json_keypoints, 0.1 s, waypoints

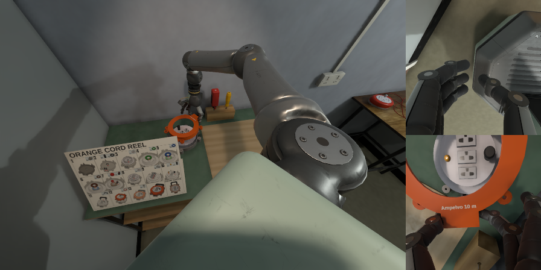R 576 -459 931, -7 16 -98, 100 -3 -7, 47, tips 0 -51 144, 23 78 145, 0 13 147, -23 86 142. L 121 283 435, 0 -1 -100, 1 -100 1, 13, tips 0 17 145, 23 -15 147, 0 -15 147, -23 -15 147. Base. Head -46 52. Camera 107 -55 1540, 43 -44 -79, -72 -70 0
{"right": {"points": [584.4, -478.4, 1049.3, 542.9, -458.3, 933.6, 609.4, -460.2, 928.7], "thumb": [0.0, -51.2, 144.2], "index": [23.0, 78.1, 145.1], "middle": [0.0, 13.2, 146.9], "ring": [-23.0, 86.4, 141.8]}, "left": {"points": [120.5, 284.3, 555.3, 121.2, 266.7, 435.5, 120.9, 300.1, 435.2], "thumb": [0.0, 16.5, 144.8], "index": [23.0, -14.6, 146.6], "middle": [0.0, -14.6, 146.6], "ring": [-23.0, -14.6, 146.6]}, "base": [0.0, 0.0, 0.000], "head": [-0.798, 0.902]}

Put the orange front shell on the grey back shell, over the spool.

{"right": {"points": [589.7, -476.4, 1045.1, 556.6, -455.0, 928.8, 608.5, -457.9, 925.1], "thumb": [0.0, -13.0, 137.5], "index": [23.0, 78.9, 144.3], "middle": [0.0, -34.8, 109.9], "ring": [-23.0, 88.5, 140.3]}, "left": {"points": [120.7, 283.7, 554.9, 120.5, 266.8, 434.9, 120.5, 300.8, 434.9], "thumb": [0.0, 16.9, 144.9], "index": [23.0, -15.4, 146.6], "middle": [0.0, -15.4, 146.6], "ring": [-23.0, -15.4, 146.6]}, "base": [0.3, -0.1, 0.000], "head": [-0.786, 0.902]}
